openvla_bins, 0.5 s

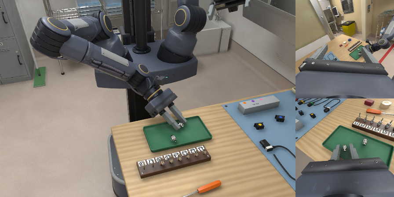R 110 86 896, 66 75 -10, -63 48 -61, 29. L 271 -292 872, -30 72 -62, -86 8 51, 110. Camera 625, -2 -80 -60

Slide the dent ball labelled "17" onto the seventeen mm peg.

128 128 127 128 128 128 28 128 128 128 128 128 128 255
